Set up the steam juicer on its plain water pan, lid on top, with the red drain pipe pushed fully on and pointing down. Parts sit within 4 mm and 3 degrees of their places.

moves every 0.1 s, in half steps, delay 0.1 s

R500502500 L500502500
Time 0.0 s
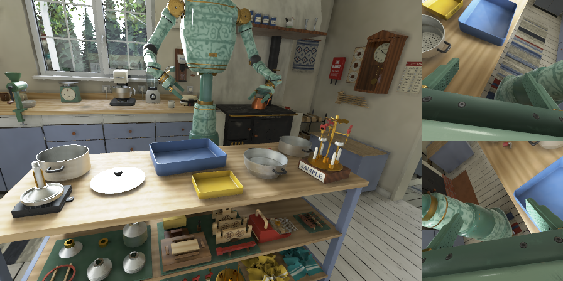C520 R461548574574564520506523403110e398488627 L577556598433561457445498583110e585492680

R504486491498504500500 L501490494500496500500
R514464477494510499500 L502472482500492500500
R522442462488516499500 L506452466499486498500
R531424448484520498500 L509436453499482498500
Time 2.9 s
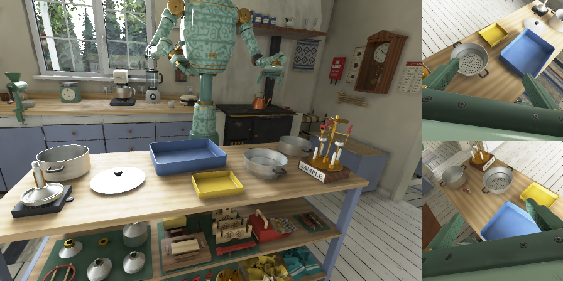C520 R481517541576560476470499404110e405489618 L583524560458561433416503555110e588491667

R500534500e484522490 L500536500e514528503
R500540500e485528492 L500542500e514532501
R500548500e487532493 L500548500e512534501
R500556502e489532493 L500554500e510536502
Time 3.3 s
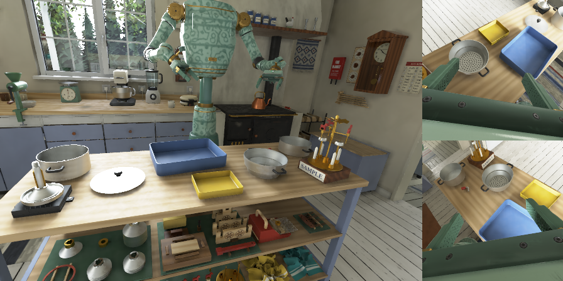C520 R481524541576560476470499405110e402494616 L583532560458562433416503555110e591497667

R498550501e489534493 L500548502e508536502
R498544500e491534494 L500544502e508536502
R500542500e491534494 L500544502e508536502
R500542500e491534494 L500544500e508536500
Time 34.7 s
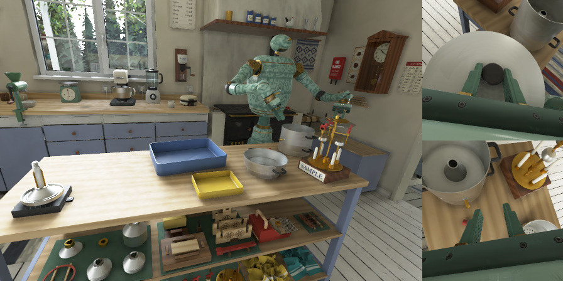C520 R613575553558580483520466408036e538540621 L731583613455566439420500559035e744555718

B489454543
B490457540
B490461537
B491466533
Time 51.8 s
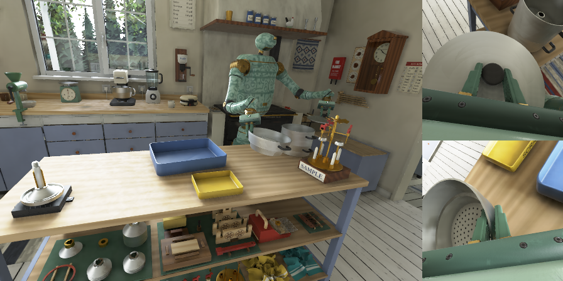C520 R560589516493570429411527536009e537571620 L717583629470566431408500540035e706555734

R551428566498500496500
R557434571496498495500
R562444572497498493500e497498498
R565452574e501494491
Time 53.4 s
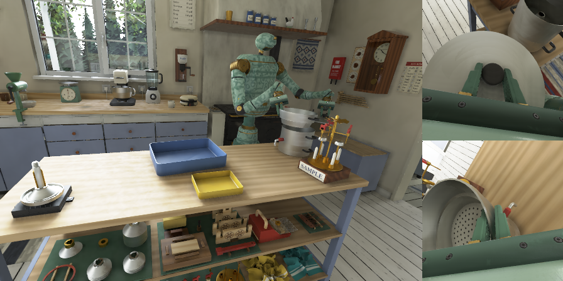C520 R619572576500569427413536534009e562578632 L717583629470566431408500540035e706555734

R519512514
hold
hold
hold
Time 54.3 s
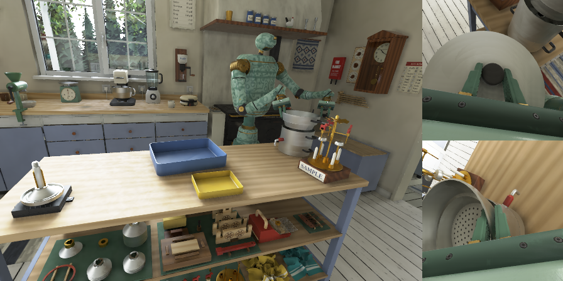C520 R624577580500569428415538536009e564578635 L717583629470566431408500540035e706555734

R499530502
R499530502
R500528503
R500524503
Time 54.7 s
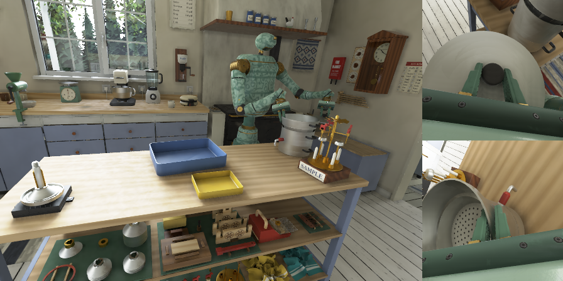C520 R624584580500570428417539539009e562579635 L717583629470566431408500540035e706555734

R499516502
R499506502
hold
hold
R499500502500500500527
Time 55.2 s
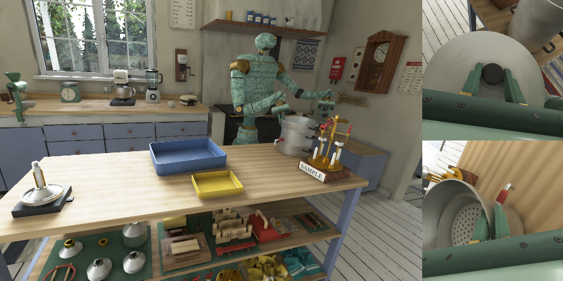C520 R624588580500570429417539539009e560579636 L717583629470566431408500540035e706555734

hold
hold
hold
R500488507 L499488492500502500500
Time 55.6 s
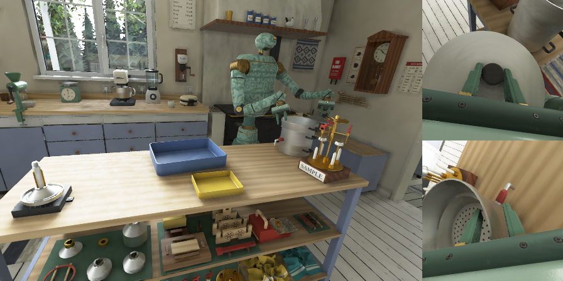C520 R624588580500570429416539539036e560579636 L717583629470566431408500540035e706555734

R501468523 L497474473500506500500
R500452534 L492458453500508500500
R500442542 L482446433500512500500
R481440536497504498500e536508566 L471444424498512499500
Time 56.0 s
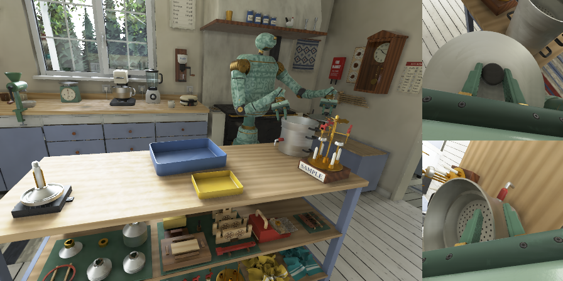C520 R624580585500570428416539538036e563580639 L716576622466566433410500544035e707552727

R452444525493510493500e511510567 L457450422498512499500
R423458504488514489500e465510534 L443456425498514499500
R402478481486516485500e417508492 L435462426498514499500
R395500461485518484500e379502459 L428470428501512498500
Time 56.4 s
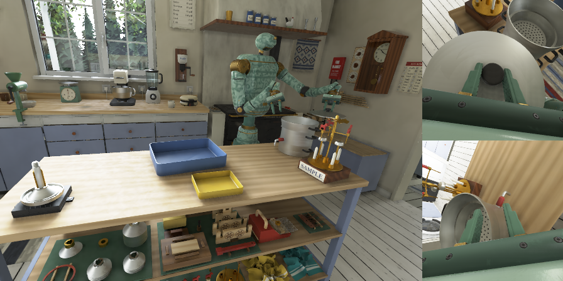C520 R613570589500566425422547541036e564581649 L706566605460566436416500554035e707547709

R399514452485518484500e359486445 L422478434500514500500
R417520455488516486500e372474452 L419482439498514499500
R440518467490512490500e405474468 L415486443498512499500
R464512479492506494500 L411490448500512500500
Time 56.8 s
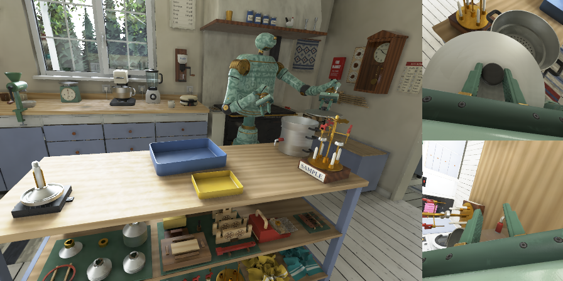C520 R593573579497558419434560545036e537579640 L689563590454566441422501562035e701543694

R484506491 L411496453500514500500
L408500456498514499500
L404504462498514499500
L403508470500514500500
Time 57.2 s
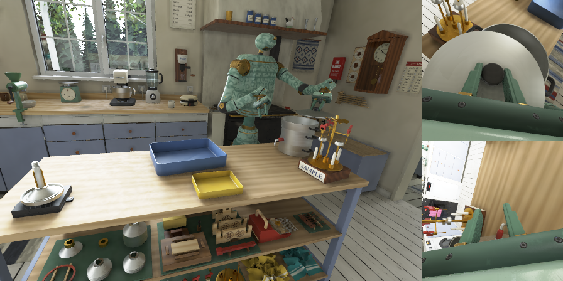C520 R590575577497556417435562545036e528576637 L670563580448566446428501570035e692540682

L403512477500512500500
L413512484499510502500
L437510491499508502500
L464506496500506500500
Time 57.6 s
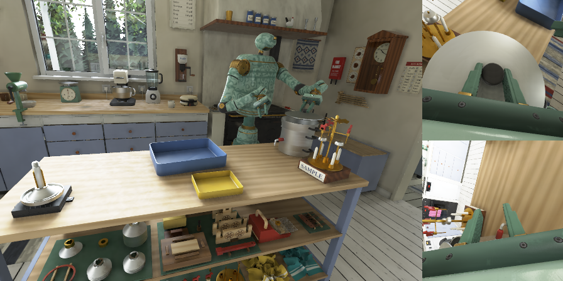C520 R590575577497556417435562545036e529576637 L650565575443566451435501576035e682540674

L486502499
hold
hold
hold
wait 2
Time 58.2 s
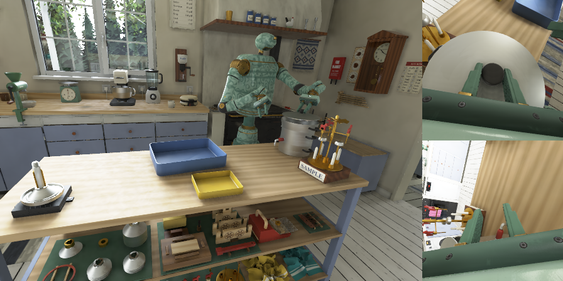C520 R590575577497556417435562545036e529576637 L647566575443566452436501577035e679540673

L500494503
hold
hold
hold
L498512499499500502500
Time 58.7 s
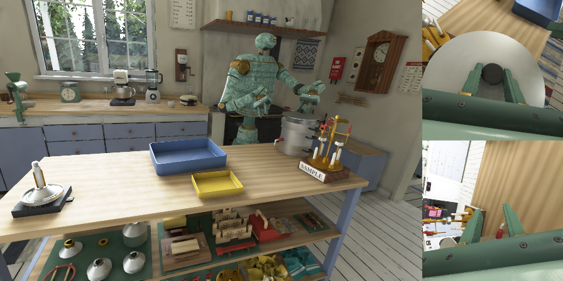C520 R590575577497556417435562545036e529576637 L647565575443566452436501577035e680540673

L498524499
L498526499
L499520502
L499516502
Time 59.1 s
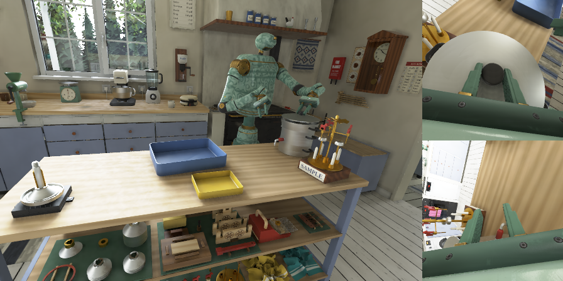C520 R590575577497556417435562545036e529576637 L647570574442566451436501577035e678541673

L499512502
L500506500
hold
hold
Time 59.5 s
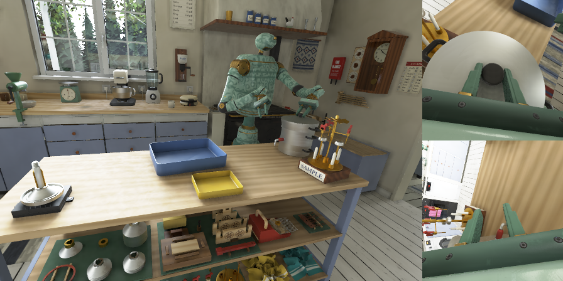C520 R590575577497556417435562545036e529576637 L647573574442566452436501577035e678542673

L502498501500500500500
hold
L499498502
hold
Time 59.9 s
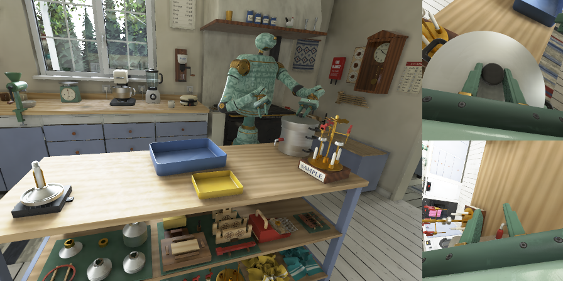C520 R590575577497556417435562545036e529576637 L647573574442566452436500577035e678542673

L499500502500500500527
hold
hold
hold
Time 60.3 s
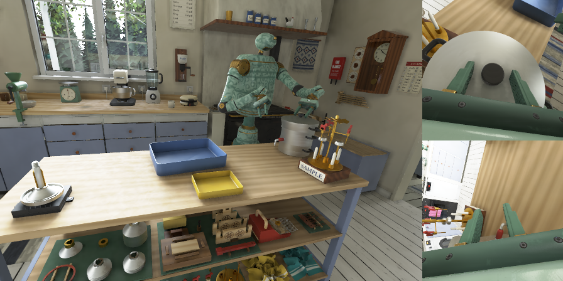C520 R590575577497556417435562545036e529576637 L647573575442566452436500577062e678542673

L502496501
L513480512
L526464522
L537452531
L543448536
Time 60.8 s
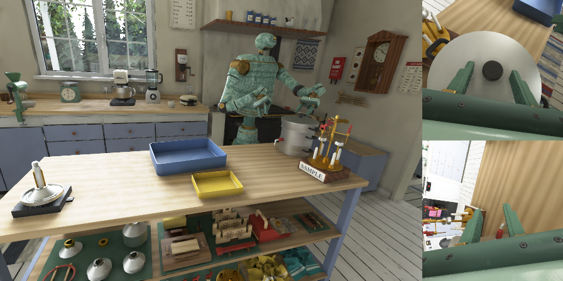C520 R590575577497556417435562545036e529576637 L650569577442566452436500577062e681542675

L556450545497504500500
L570456553496506502500
L581468559495508504500
L586480562495510504500
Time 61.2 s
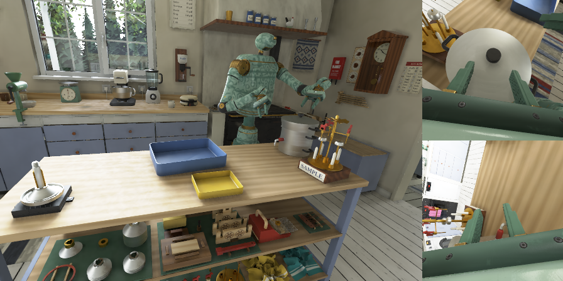C520 R590575577497556417435562545036e529576637 L662558586441565451437502578062e692542683

L589498562493510503500
L585512559494510501500e532510545
L568518546496508502500e518510533
L548520532
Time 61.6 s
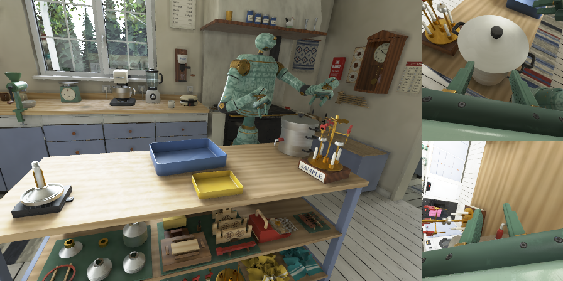C520 R590575577497556417435562544036e529577637 L680557599437561452442505582062e701543694

L525514516499504502500
L506504505500502500500
hold
hold
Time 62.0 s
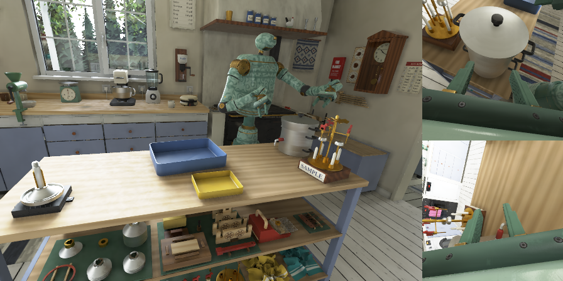C520 R590575577497556417435562545036e529576637 L687560603435560453445505583062e702543697

hold
hold
hold
hold
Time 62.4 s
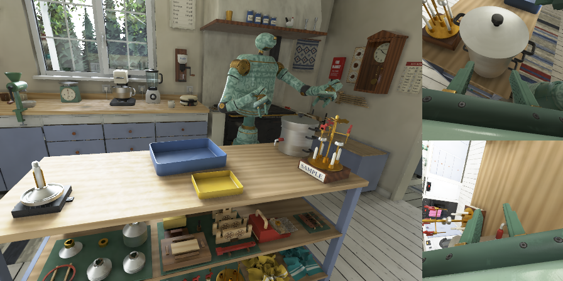C520 R590575577497556417435562545036e529576637 L687560603435560453444505583062e703543697

hold
hold
hold
hold
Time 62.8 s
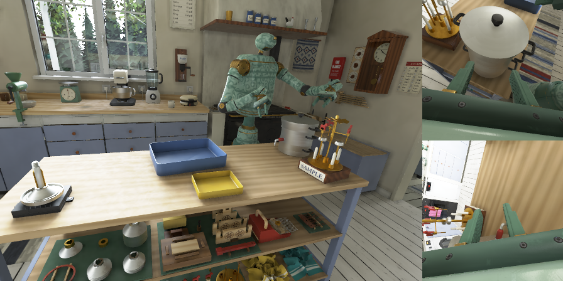C520 R590575577497556417435562545036e529577637 L687560603435560453444505583062e703543697

done
